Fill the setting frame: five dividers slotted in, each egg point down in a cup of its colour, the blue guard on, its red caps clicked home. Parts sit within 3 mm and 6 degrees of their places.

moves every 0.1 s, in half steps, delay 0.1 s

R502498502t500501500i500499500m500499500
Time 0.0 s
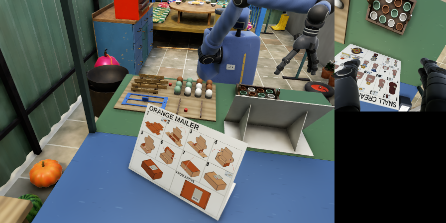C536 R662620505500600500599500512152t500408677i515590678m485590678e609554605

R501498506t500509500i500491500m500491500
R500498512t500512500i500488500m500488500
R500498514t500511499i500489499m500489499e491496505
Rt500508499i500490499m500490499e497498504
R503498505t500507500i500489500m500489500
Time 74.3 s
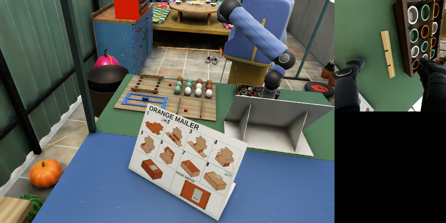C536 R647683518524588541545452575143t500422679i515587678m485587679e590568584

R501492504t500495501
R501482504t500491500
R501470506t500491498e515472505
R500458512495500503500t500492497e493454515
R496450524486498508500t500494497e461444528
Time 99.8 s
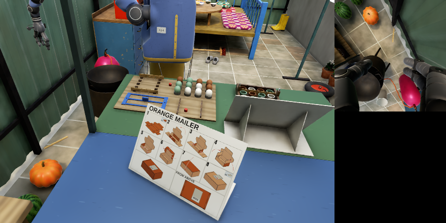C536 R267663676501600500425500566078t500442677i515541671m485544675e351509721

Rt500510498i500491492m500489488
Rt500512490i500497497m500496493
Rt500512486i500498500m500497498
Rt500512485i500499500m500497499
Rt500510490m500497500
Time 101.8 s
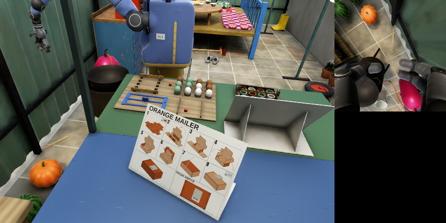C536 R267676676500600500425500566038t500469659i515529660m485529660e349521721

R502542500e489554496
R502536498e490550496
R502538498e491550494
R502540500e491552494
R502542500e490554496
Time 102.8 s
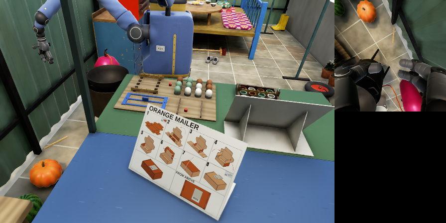C536 R267699676500600500425500566038t500469659i515529660m485529660e348544721

R502540500e491552494
R502540500e490552496
R502544500e489554496
R502540500e490552496
R502542500e489552496
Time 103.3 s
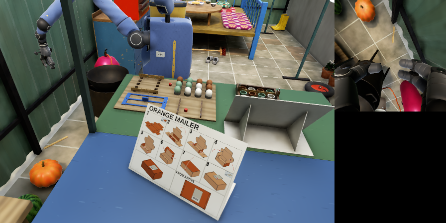C536 R267712676500600500425500566038t500469659i515529660m485529660e348558721

R502538500e490550496
R502536500e491550494
R502536500e491550494
R500540500e490552496
R500540500e490552496
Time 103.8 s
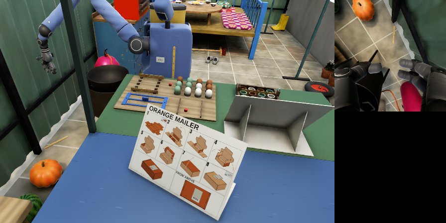C536 R267722676500600500425500566038t500469659i515529660m485529660e348568721

R502542500e490552496
R502538500e490550496
R502538500e490550496
R502538498e490550496
R502538498e490550496
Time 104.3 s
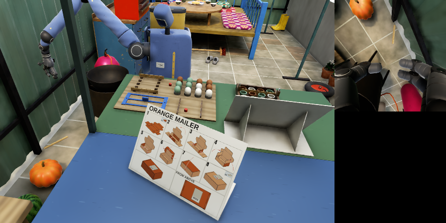C536 R267734676500600500425500566038t500469659i515529660m485529660e348580721

R502538500e490550496
R502536500e492548497
R502532500e495546495
R500524500e497542495
R500516500e494532497
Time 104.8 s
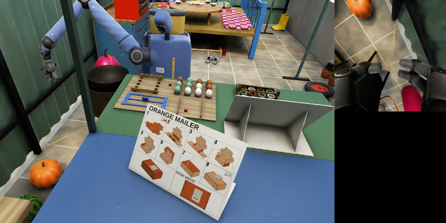C536 R267742676500600500425500566038t500469659i515529660m485529660e349588721

R502506500
R502500500
hold
hold
hold
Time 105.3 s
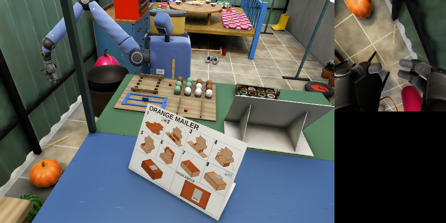C536 R267744676500600500425500566038t500469659i515529660m485529660e349591721

hold
R500518500
R498540500
R494568501
R492584501
R490598500e442570494
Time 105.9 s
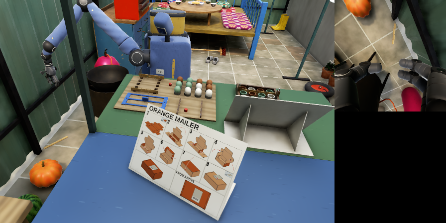C536 R266754676501600500425500566038t500469659i515529660m485529660e342598720

R490604500e441578492
R490608500500502502500e439580487
R490608500e442580484
R492608501e442584482
R490610500e445586478
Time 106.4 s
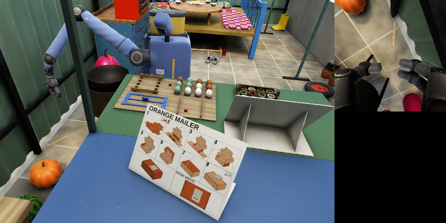C536 R263783676501600500425501566038t500469659i515529660m485529660e329617717

R490608500e448588475
R490608500e452590473
R490608500500502502500e454592472
R489608502e457592470
R489608502e460592464
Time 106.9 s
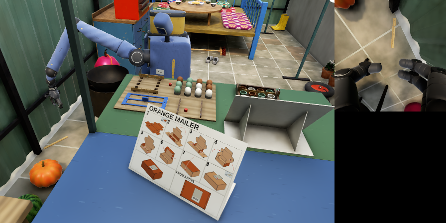C536 R260809676501600500426501567038t500469659i515529660m485529660e319634712

R490608500e462596461
R490608500e465600457
R490608500e469600456
R490606500e472604452
R490602500500502502500e478600453
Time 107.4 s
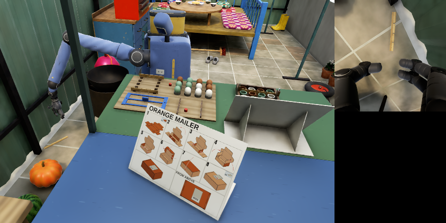C536 R257841676501600500426501567038t500469659i515529660m485529660e309661700

R490590500
R492574501
R494556501
R496540499
R498520502
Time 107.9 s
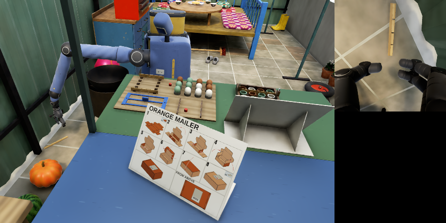C536 R254861676501600500426501568038t500469659i515529660m485529660e307676693

hold
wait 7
R500496500
hold
hold
R500512500
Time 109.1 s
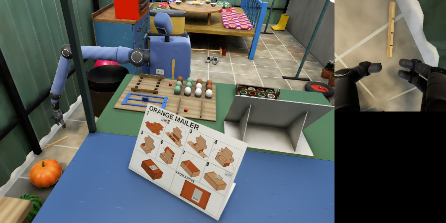C536 R254864676500600500426500568038t500469659i515529660m485529660e307678691

R500532500
R500552498
R500564500
R502570500500498502500
R502570498
